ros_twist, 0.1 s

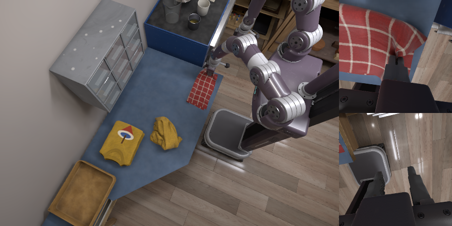R 314 -336 923, 1 0 -100, 0 -100 0, 44. L 400 -129 802, -1 0 -100, 0 -100 0, 2. Base. Camera 369 620 1957, 14 -30 -94, -91 -42 0

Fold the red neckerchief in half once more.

right_twist: {linear: {x: 0.000, y: 0.000, z: 0.000}, angular: {x: 0.00, y: 0.00, z: 0.00}}
right_gripper: {position: 0.044}
left_twist: {linear: {x: 0.004, y: -0.003, z: 0.009}, angular: {x: 0.00, y: 0.00, z: 0.00}}
left_gripper: {position: 0.001}
cmd_vel: {linear: {x: 0.000, y: 0.000}, angular: {z: 0.00}}
